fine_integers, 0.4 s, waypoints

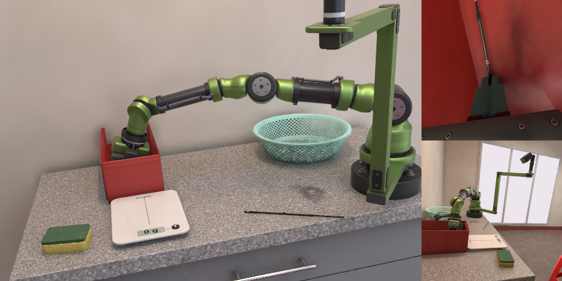R 627 308 25, 34 17 -92, -66 -66 -36, 3. Camera -221 1122 540, 52 -78 -34, -84 -53 -7
62702,30759,2466,-25979,11031,-3622,309

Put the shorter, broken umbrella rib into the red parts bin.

62692,30767,2511,-25972,11019,-3642,1409
